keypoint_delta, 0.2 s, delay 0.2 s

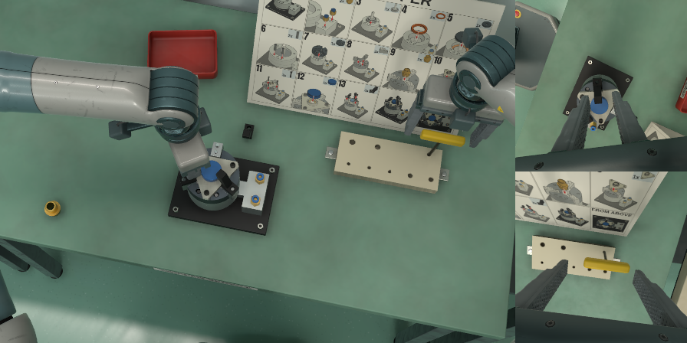R 338 1179 472, 0 100 0, 98 0 -20, 105. L -106 1143 405, 0 100 1, -38 -1 92, 36. Base. Camera 1328, 1 95 32, 100 -1 0

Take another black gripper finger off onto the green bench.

R500501501 L494557493502500499495499496 B500500500
